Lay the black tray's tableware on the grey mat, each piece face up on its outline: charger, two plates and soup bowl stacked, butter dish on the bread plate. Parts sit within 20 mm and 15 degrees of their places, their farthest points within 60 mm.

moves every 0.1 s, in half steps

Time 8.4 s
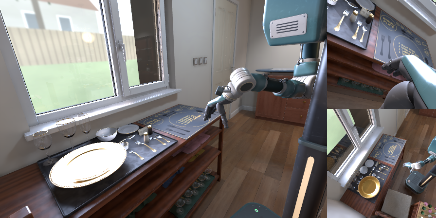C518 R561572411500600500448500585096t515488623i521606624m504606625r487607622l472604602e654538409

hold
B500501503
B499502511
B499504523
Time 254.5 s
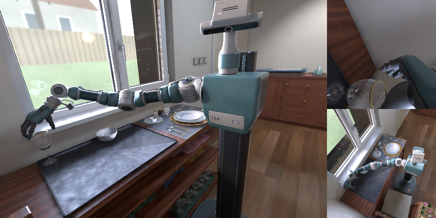C518 R351575417462591519454499411094t515492624i521601626m503601625r487602622l472601604e456550446

R494552505
R497536505
R500524503
R503510502
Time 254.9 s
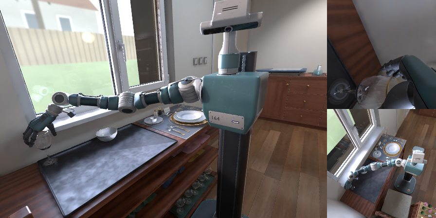C518 R349584418462591519454499411094t515492624i521601626m503601625r487602622l472601604e456552445

R504502501
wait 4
R506496499
hold
hold
hold
Rt500505500i500495500m501495500r500494500l500496502
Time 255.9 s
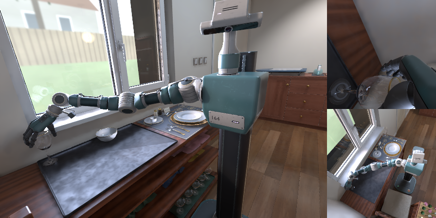C518 R349584418462591519454499411094t515492624i521601626m503601625r487602622l472601604e456552445

Rt500511500i500490500m501489500r500489500l500491504
Rt500511500i500489500m500488500r500488500l500491504
Rt500510500i500491500m500488500r500488500l500491503
Rt500509500i500490500m500495500r500495500l500491502
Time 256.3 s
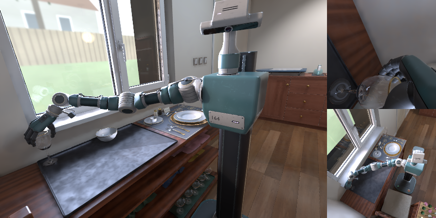C518 R349584418462591519454499411069t515504625i521588626m504588625r487587622l472589609e456552445

Rt500501500i500497500m500495500r500495500
Rt500501500i500502500m500499500l500498500
Rt500507500i499500500m500498500
Rt500514500i500496500m500497500
Rt500516500i500494500
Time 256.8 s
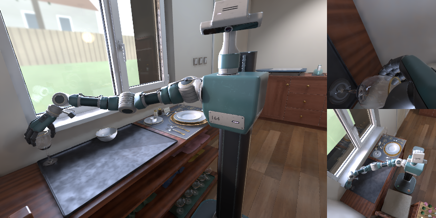C518 R349584418462591519454499411067t515506625i521588626m504588626r487584622l472586609e456552445

R506496499i500493500m500494499r500499500
R506490499m500493499l500499500
R506478499t500513499
R504462501r500499500
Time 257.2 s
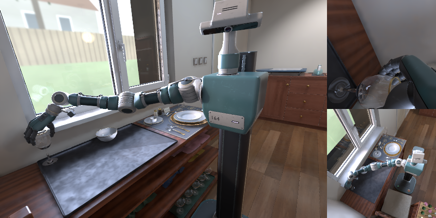C518 R349582417462591519454499411066t516507625i521588626m504588626r487583622l472585609e456552445

R506442502
R509424501
R512406501
R513390502
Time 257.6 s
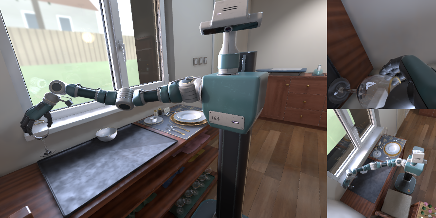C518 R350567418462591519454499411066t516507624i521588626m504588626r487583622l472585609e454546444

R519380504500498500500
R527374504
R541376507500496500500
R558382512500494500500
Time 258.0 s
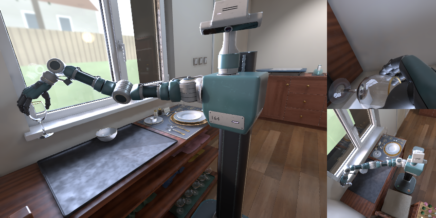C518 R355542419462591518456499410066t516507624i521588626m504588626r487583622l472585609e453536442

R570394518500492500500
R578402521500492500500e512480538
R572420517500494500500
R555442512500496500500
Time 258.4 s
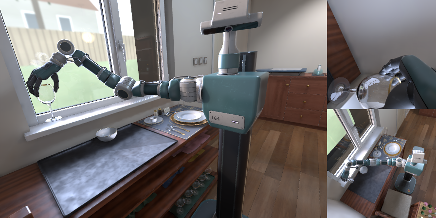C518 R369525423461590516460499408066t516507624i521588626m504588626r487583622l472585609e455532449

R533468506
R514484500
hold
hold
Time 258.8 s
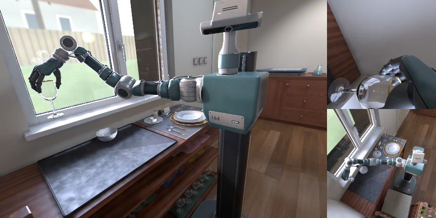C518 R371522423461591516461499408066t516507624i521588626m504588626r487583622l472585609e455532450

hold
B500500499
B499501493
B497502482
R506498502 B495504467
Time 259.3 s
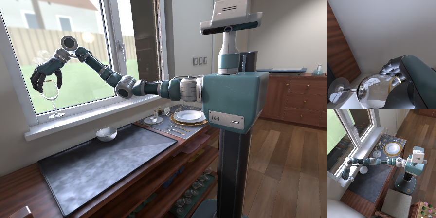C518 R372522426461591517459499409066t516507624i521588626m504588626r487583622l472585609e457532452

B493506453
B491508441
B489509432
B488510425
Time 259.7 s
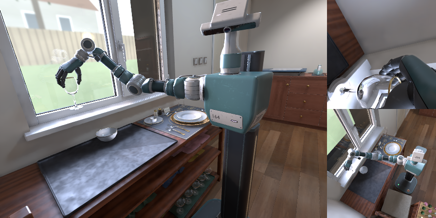C518 R382522458464591522446499416066t516507624i521588626m504588626r487583622l472585609e469532471

B488511421
Rt498514500 B488511418
B489511419
B489510421
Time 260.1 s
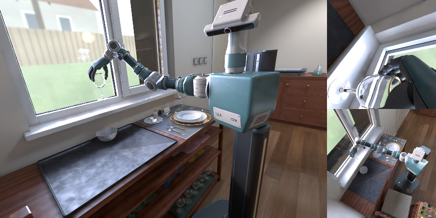C518 R405522501470591530428499430066t515507625i521588626m504588626r487583622l472585609e493532494

B489510427
B490509435
Rt500514499i500493500 B492507446
B494505457
